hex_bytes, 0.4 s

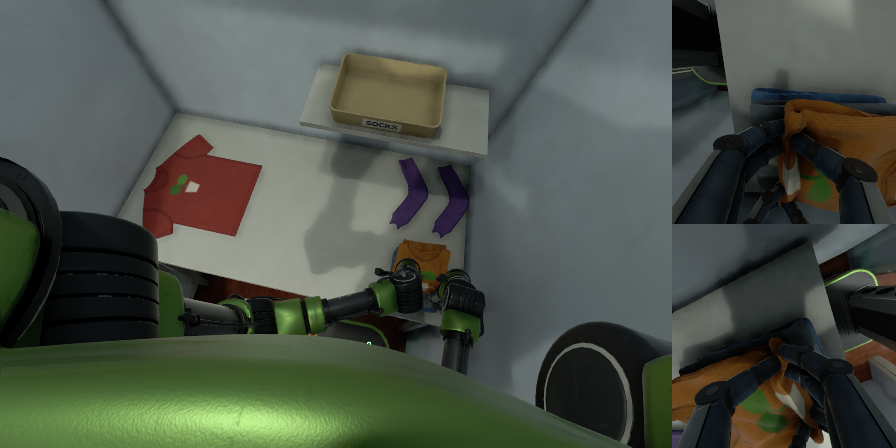R 303 901 161, -7 100 0, -53 -4 -85, 0, tips 0 -11 142, 12 3 146, -12 5 146. L 203 902 183, 12 99 -4, 25 1 97, 2, tips 0 15 143, 12 -4 147, -12 -4 146. Base. Camera 967, 0 92 40, 100 0 0

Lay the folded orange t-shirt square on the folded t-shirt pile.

82D8937D17E380C801FFF8008008008008008008008008007F77617CA81D7F67FEFFF800800800800800800800800800800800800
